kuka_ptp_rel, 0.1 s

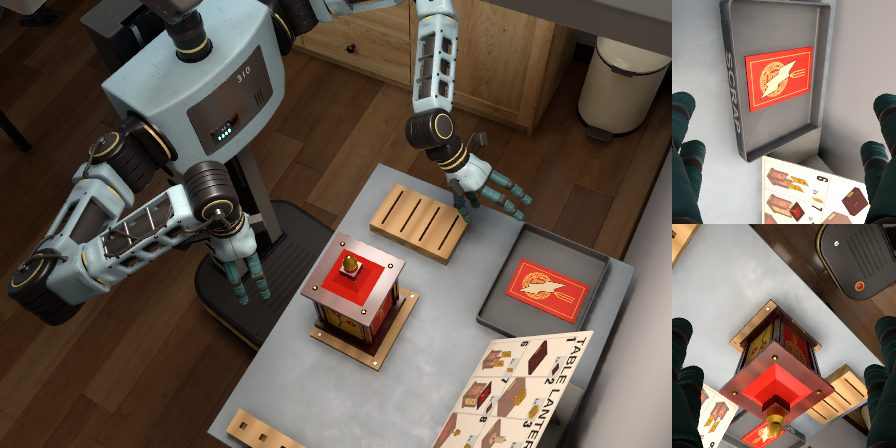R joints 113 64 -82 121 114 -108 -82, 364 -230 327, 0 1 -100, -81 59 0, 112, tips 19 -66 131, 19 66 131, -19 66 131, -19 -66 131. L joints 110 39 -120 104 -122 61 87, 604 180 180, 64 10 -76, 75 12 65, 112, tips 19 65 131, 19 -64 131, -19 -65 132, -19 64 132. Torso joints 671. Base. Camera 889 -453 1317, -39 32 -86, 77 63 -11

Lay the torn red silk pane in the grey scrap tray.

L: PTP_REL {A1 0.40, A2 0.48, A3 0.18, A4 0.64, A5 0.22, A6 0.40, A7 -0.16}
